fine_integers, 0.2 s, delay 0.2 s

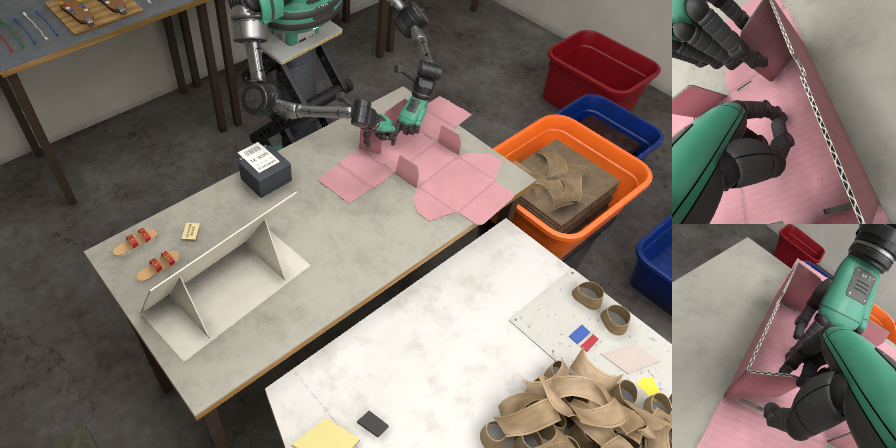R 463 -106 62, -14 1 -99, 3 100 1, 19, tips 15 23 124, 15 71 126, 6 44 75, -10 39 64, -21 39 59. L 483 33 23, -3 17 -99, -16 97 17, 0, tips 33 -78 95, 29 -107 122, 5 -40 64, -10 -38 58, -22 -38 54. Base. Camera 1416 -1199 1341, -47 45 -76, 69 72 1
46299,-10585,6167,-396,-30031,-168,1896,1536,2324,12394,1502,7079,12554,586,4361,7507,-977,3941,6371,-2103,3941,5879,48291,3342,2304,2607,-31048,-2689,0,3295,-7806,9464,2937,-10716,12229,545,-3999,6397,-995,-3791,5843,-2217,-3792,5427,0,0,0

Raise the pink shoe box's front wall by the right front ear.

46332,-10921,9903,-377,-30019,-3,1880,1533,2278,12418,1499,7045,12518,590,4506,8298,-976,3940,6568,-2068,3952,5901,48210,3720,1376,2615,-30932,-3333,0,3280,-7850,9426,2725,-10291,12342,543,-4001,6389,-998,-3751,5866,-2202,-3793,5425,-16,3,-4
